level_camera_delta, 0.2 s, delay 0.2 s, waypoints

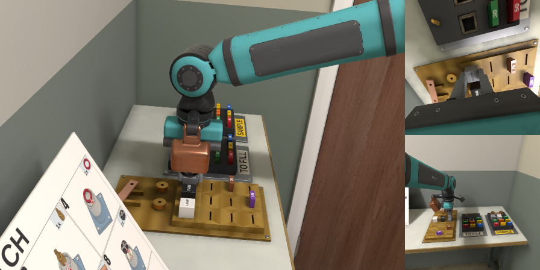R 10 476 732, 0 100 -1, 100 0 -4, 27. Camera 521, 3 46 89, 100 -7 0

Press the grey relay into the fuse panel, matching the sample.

R503453516501501500473
